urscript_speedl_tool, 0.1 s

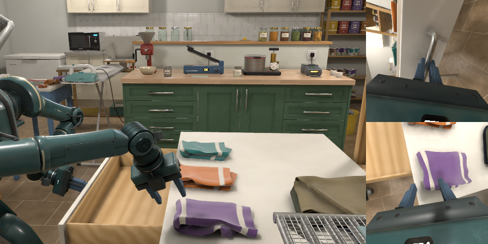R -33 416 763, 33 86 39, 94 -34 -4, 55. L -366 598 1153, 94 33 -5, -33 95 2, 12. Base. Camera 1312, 0 28 96, 100 0 0

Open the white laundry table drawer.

speedl(in_tool([0.000, 0.000, 0.000, 0.00, 0.00, 0.00]), a=5) # right
rq_move(127) # right
speedl(in_tool([-0.001, 0.009, -0.026, 0.00, 0.00, 0.00]), a=5) # left
rq_move(255) # left
set_base([0.000, 0.000, 0.00])
